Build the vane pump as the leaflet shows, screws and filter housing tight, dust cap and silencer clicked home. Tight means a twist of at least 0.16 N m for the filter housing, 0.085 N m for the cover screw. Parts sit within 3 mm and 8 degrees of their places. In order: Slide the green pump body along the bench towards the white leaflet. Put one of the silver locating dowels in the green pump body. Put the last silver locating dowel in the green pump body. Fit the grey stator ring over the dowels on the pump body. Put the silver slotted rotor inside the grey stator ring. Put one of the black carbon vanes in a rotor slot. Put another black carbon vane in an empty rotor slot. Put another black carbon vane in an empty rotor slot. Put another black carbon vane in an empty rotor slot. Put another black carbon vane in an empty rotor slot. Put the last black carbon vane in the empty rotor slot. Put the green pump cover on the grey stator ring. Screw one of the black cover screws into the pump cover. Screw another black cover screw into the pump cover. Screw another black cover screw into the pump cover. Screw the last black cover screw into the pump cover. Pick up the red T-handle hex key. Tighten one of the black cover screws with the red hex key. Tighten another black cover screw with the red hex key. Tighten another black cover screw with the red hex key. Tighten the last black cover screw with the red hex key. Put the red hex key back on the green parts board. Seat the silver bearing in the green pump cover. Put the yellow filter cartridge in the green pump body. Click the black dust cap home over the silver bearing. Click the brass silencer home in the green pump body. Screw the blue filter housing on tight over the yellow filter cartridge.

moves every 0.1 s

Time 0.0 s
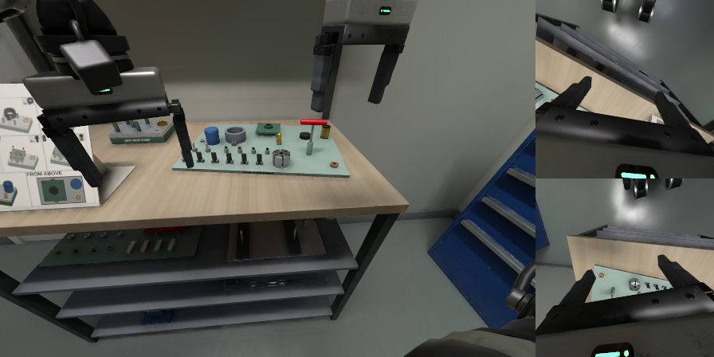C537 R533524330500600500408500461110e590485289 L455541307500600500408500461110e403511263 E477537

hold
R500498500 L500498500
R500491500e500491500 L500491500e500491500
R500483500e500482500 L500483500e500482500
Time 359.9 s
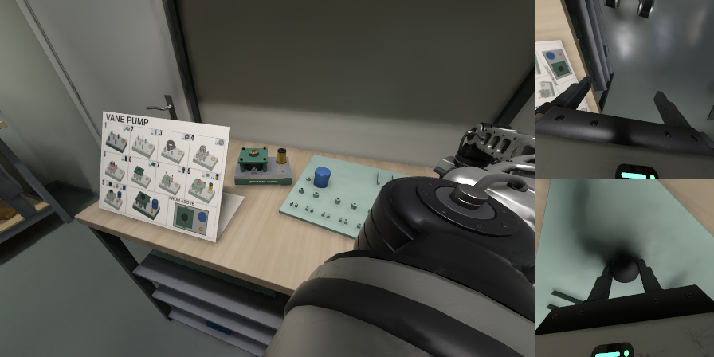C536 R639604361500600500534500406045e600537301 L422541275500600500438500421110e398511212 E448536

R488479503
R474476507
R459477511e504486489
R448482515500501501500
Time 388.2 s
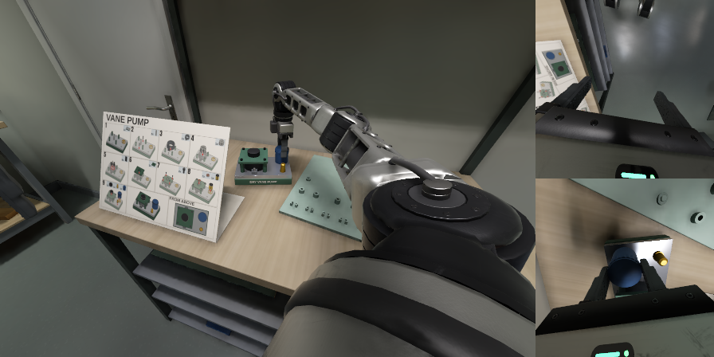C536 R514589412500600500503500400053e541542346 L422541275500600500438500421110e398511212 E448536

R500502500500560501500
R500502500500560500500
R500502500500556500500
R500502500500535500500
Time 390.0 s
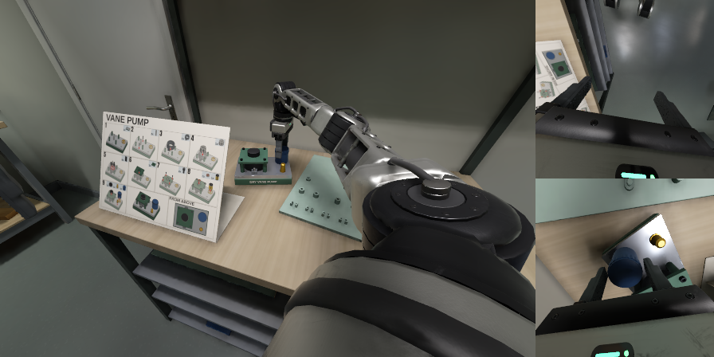C536 R514589412500600500474500403064e541543346 L422541275500600500438500421110e398511212 E448536

R500500500500439500500
R500500500500439500500
R500499500500439500500
R500499500500439500500
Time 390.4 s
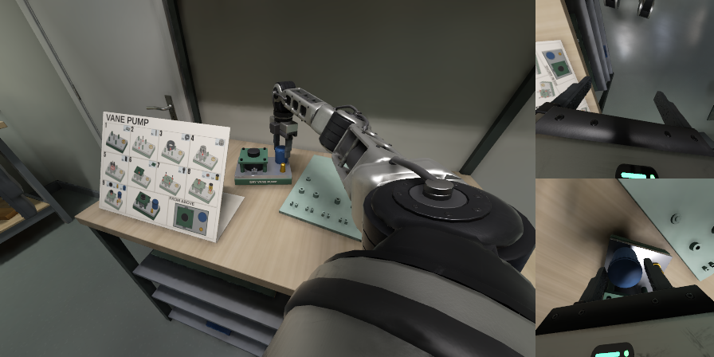C536 R514589412500600500559500419064e541542346 L422541275500600500438500421110e398511212 E448536

R500499500500439500500
R500500500500439500500
R500500500500439500500
R500500500500440500500
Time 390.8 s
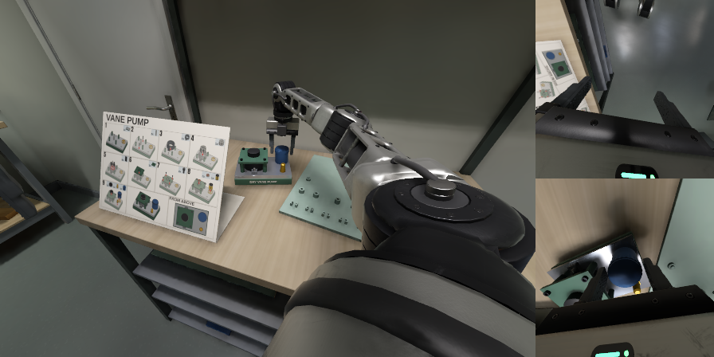C536 R514589412501600500600499495064e541541346 L422541275500600500438500421110e398511212 E448536

R500499500500440500500
R500499500500439500500
R500499500500439500500
R500500500500439500500
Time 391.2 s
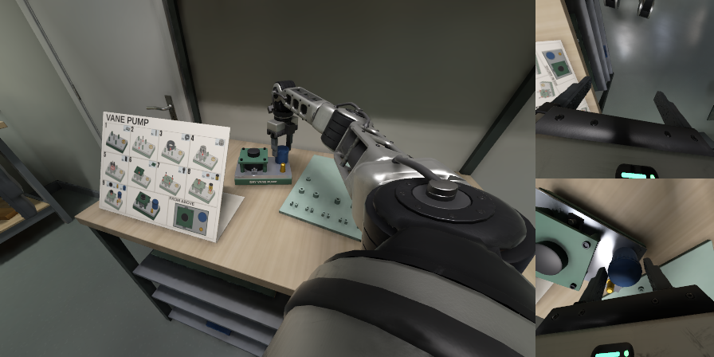C536 R514589412501600500567499574064e542541346 L422541275500600500438500421110e398511212 E448536

R500500500499439500500
R500500500499439500500
R500500500500452500500
R500500500500476500500
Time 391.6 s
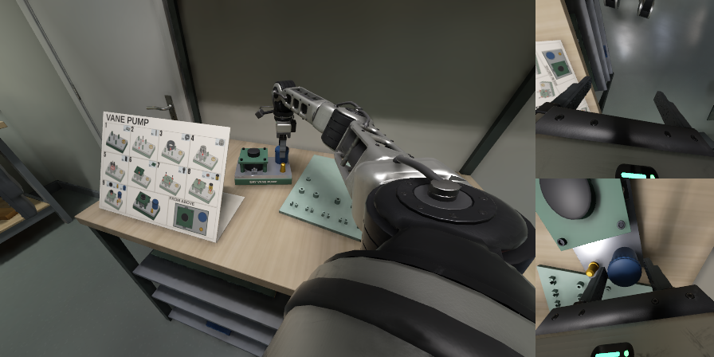C536 R514589412501600500497500600064e542540346 L422541275500600500438500421110e398511212 E448536

hold
hold
hold
hold
R500500500500500501460
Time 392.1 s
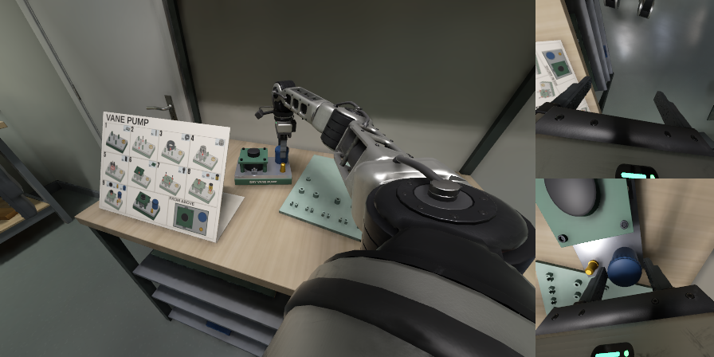C536 R514589412501600500496500600064e542540346 L422541275500600500438500421110e398511212 E448536

R500500500500500500460
R501500500500500500460
R501500500500500500490
R500500500500513500490
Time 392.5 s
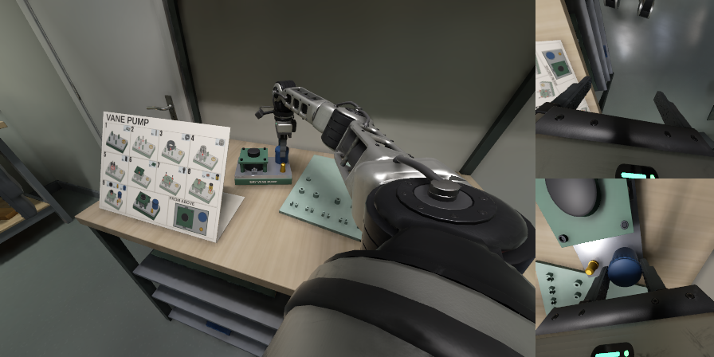C536 R514589412500600500498500600053e542540346 L422541275500600500438500421110e398511212 E448536

R500500500500537500490
R500500500500555500500
R501500500500560500500
R501500500500561500500
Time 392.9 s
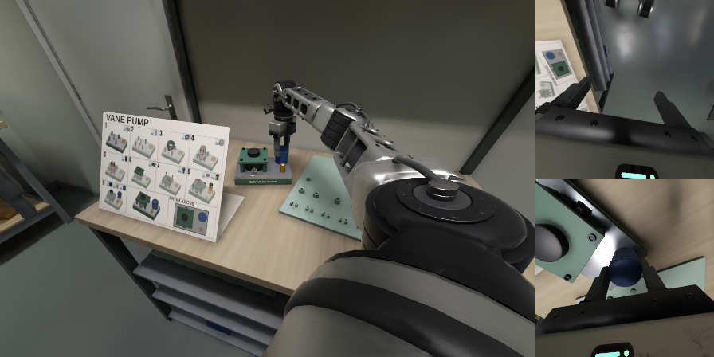C536 R514589412500600500568500573053e542541346 L422541275500600500438500421110e398511212 E448536

R500500500500561500500
R500500500500561500500
R500500500500561500500
R500500500500561500500
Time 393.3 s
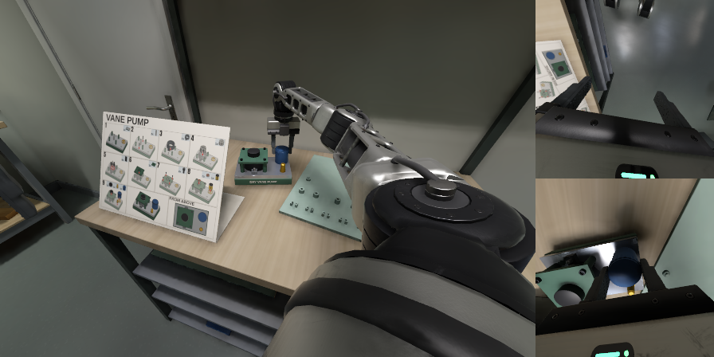C536 R514589412500600500600500492053e542541346 L422541275500600500438500421110e398511212 E448536

R500500500500561499500
R500500500500561499500
R500500500500561500500
R500500500500561500500
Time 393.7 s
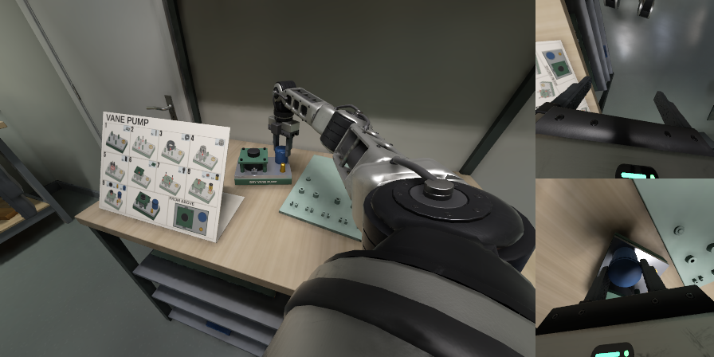C536 R514589412500600500557500418053e542542346 L422541275500600500438500421110e398511212 E448536

R500500500500561500500
R500500500500561500500
R500500500500561500500
R500500500500561500500
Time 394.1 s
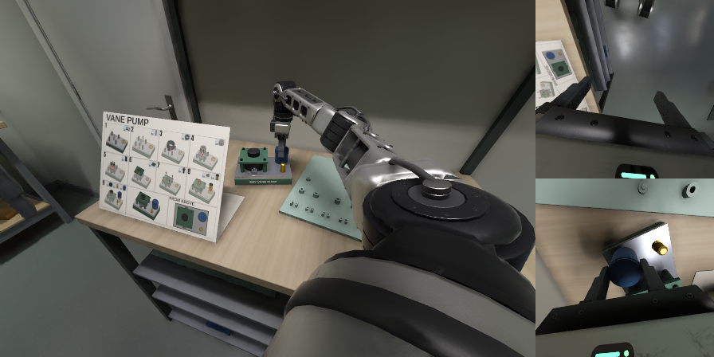C536 R514589412500600500472500404053e542542346 L422541275500600500438500421110e398511212 E448536

R499500500500561500500
R500500500500548500500
R500500501500524500500
hold
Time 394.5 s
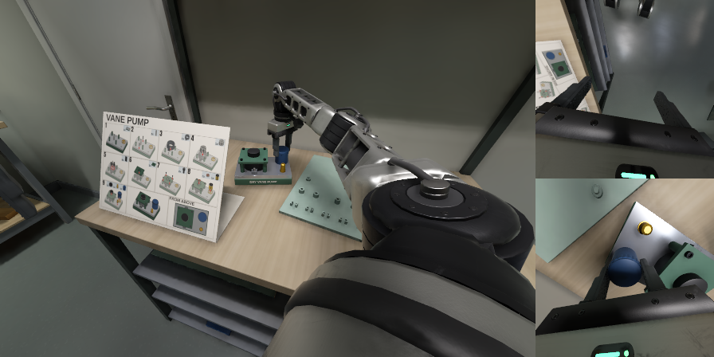C536 R514589412500600500426500433053e541543346 L422541275500600500438500421110e398511212 E448536

hold
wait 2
R500500501500500500515
R500500501500500500512
R500500500
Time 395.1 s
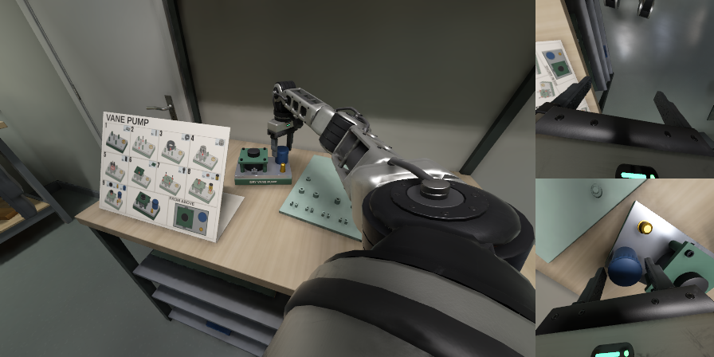C536 R514589412500600500426500433066e541543346 L422541275500600500438500421110e398511212 E448536

hold
R500500500500487500500
R500500500500466500500
R500500500500451500500
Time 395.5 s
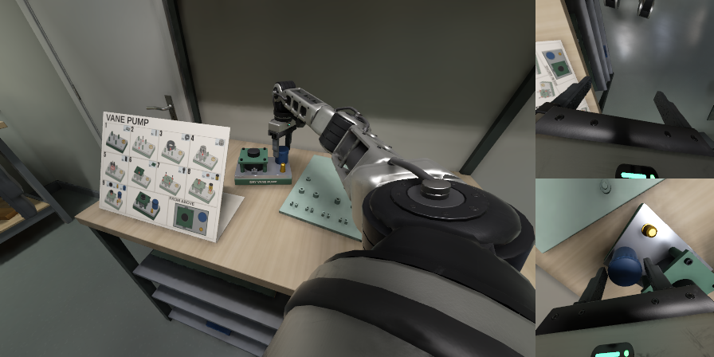C536 R514589412500600500442500418065e541543346 L422541275500600500438500421110e398511212 E448536

R500500500500446500500
R500500500500445500500
R500500500500444500500
R500500500500444500500
